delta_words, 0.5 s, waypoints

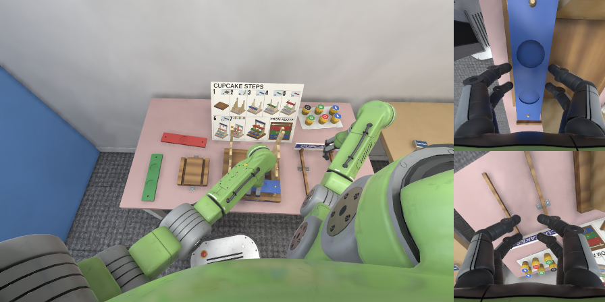R 425 698 358, 0 100 0, -92 0 39, 26, tips 18 -21 146, 18 21 147, -18 21 147, -18 -21 147. L 105 813 276, -1 100 -1, 7 1 100, 59, tips 19 38 146, 18 -37 146, -18 -37 146, -18 38 146. Base. Camera 898, 0 88 48, 100 0 0

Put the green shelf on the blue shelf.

R right 0 open 1i500500500m500500500r500500500 L left 10 up 36 ccw 3 open 12t500506500i500494500m500494500r500506500 B500500500
